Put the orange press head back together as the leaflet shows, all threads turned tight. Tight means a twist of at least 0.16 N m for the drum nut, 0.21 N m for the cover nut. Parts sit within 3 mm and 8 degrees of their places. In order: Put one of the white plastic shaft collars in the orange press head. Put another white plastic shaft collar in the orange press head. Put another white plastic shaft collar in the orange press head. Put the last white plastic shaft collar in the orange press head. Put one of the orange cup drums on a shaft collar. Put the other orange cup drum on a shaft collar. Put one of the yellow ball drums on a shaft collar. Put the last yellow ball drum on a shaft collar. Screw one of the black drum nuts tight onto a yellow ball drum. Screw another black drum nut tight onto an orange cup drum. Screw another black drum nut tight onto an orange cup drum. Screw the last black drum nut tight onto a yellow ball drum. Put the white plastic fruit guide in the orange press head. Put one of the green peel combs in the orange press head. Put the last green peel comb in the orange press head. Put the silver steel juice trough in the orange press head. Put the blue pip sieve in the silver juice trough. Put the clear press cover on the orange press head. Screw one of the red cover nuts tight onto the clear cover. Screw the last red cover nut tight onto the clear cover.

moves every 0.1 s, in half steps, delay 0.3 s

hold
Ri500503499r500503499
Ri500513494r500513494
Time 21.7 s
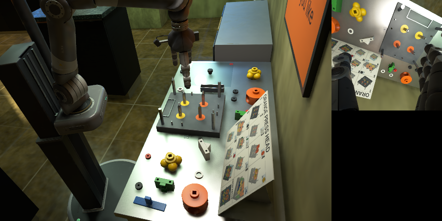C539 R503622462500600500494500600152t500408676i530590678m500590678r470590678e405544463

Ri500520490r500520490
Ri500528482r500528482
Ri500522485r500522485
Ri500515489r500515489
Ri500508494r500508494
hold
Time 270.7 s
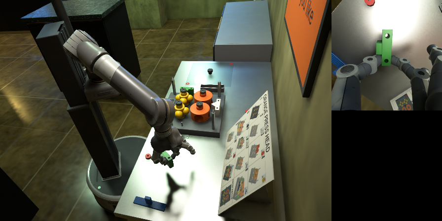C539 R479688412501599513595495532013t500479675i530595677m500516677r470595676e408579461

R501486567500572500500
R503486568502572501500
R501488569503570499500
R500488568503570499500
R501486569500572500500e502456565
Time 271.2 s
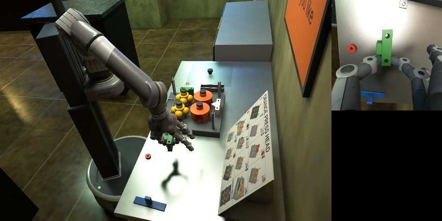C539 R479684429509599509595494470013t500479675i530595677m500516677r470595676e406563475

R503486568500572500500
R503486570502570501500
R503488568502570501500
R503490568500570500500
R503492568500570500500
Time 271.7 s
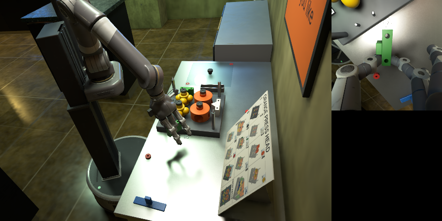C539 R480681448514599501554494416013t500479675i530595677m500516677r470595676e408550494

R503496568502568501500
R502504558502560501500
R502514542500546500500
R500516526500528500500
R500508512500512500500
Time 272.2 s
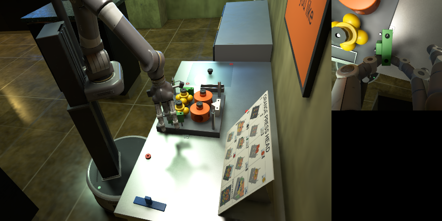C539 R481679467512599493490494401013t500479675i530595677m500516677r470595676e411544512

R501502503
hold
hold
R499506497501500498500
R499512497499500497500
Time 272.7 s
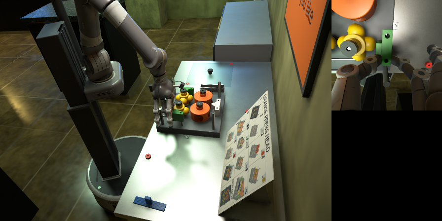C539 R481682472510599491472494404013t500479675i530595677m500516677r470595676e412544513

R499516497
R500518500
R500520500
R500524500
R500524500e509508482
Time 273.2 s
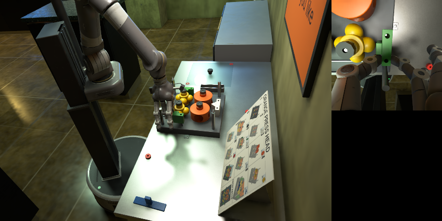C539 R481685471511599491472494404013t500479675i530595677m500516677r470595676e414545511

R500520500
R498512499
hold
hold
hold
